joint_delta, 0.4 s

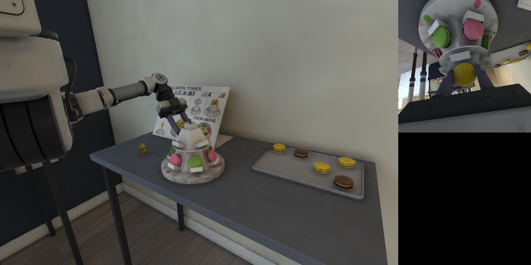R joints -55 82 81 78 55 99 -91, 746 36 997, -32 -62 -71, 89 -45 0, 47. Torso joints 683. Base. Camera 104 -311 1225, 87 38 -32, 39 -92 -5

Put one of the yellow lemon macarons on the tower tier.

R498489510495510495513495 B500500500
